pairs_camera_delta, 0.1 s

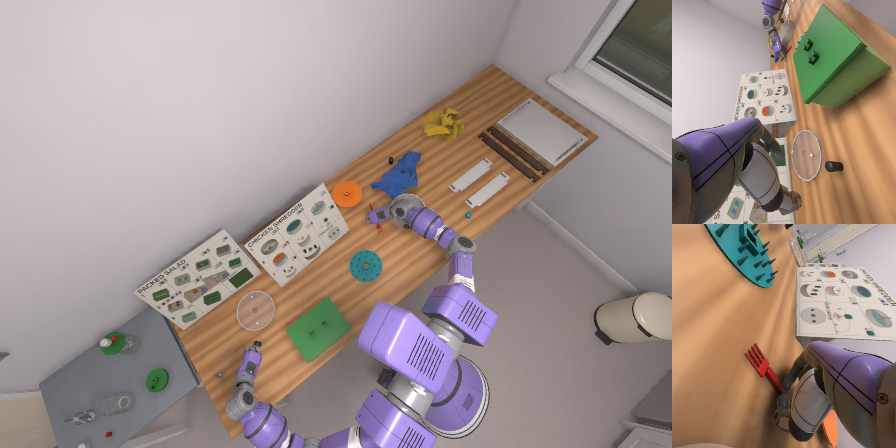R 187 -34 1601, -8 -9 99, -95 32 -4, 1, tips 18 33 106, 19 54 108, 6 43 70, -10 40 62. L -327 497 1221, -45 10 88, -43 85 -32, 35, tips 15 -13 124, 15 -81 125, 6 -44 74, -10 -40 66. Base. Camera 1471, -9 -39 -92

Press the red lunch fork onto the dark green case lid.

R: position x=-2 y=-3 z=-14 rotation rx=-0.1 ry=-0.6 rz=-1.4 grip=-1 thumb thumb_x=+0 thumb_y=+2 thumb_z=-1 index index_x=+1 index_y=-5 index_z=-2 middle middle_x=+0 middle_y=+0 middle_z=-3 ring ring_x=+0 ring_y=+0 ring_z=-3 | L: position x=+0 y=+0 z=+0 grip=-1 thumb thumb_x=+0 thumb_y=+0 thumb_z=+0 index index_x=+0 index_y=+0 index_z=+0 middle middle_x=+0 middle_y=+0 middle_z=+0 ring ring_x=+0 ring_y=+0 ring_z=+0 | base forward=+0 left=+0 turn_left=+0.0
